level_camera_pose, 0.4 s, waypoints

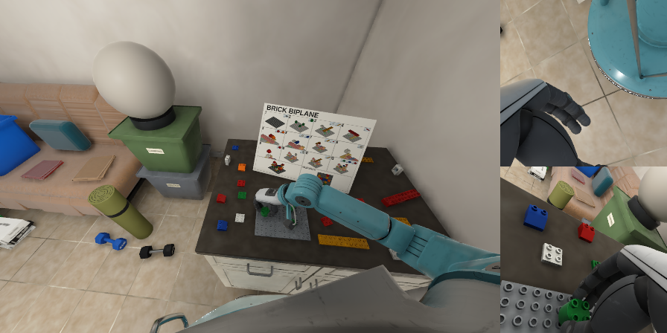R 53 553 297, 0 100 0, -82 0 58, 25, tips 15 26 124, 21 66 125, 4 66 125. L -245 943 -251, 11 72 -68, 21 -69 -70, 52, tips 15 -13 124, 21 -80 125, 4 -80 125. Base. Head -14 47. Camera 1500, 0 73 68, 100 0 0
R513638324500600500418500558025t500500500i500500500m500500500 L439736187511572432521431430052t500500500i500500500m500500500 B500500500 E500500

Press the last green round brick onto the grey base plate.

R513640324500600500419500558010t500509498i500495499m500496498 Lt499500500
